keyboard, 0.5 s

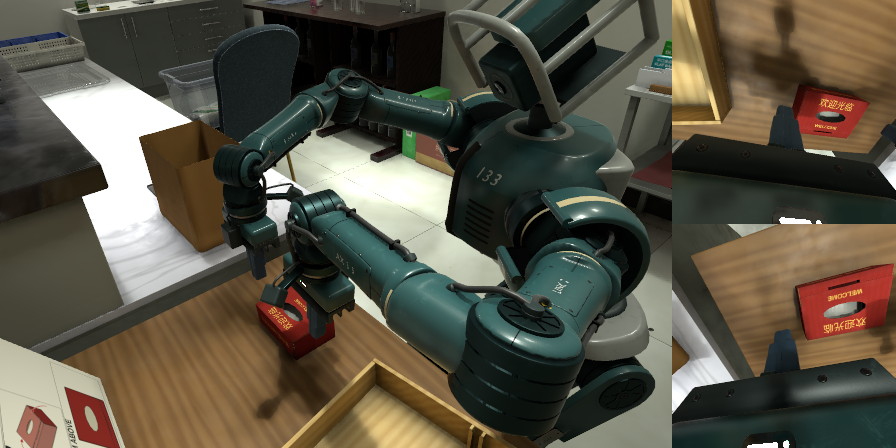R -167 518 668, 0 100 1, 60 1 -80, 0. L -57 520 522, -8 99 7, -60 -11 79, 0. Base. Camera 600, -3 54 84, 100 6 0

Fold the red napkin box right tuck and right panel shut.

R> a6 r48 w8 z61 L> d5 r49 s7 k5 l3 z59
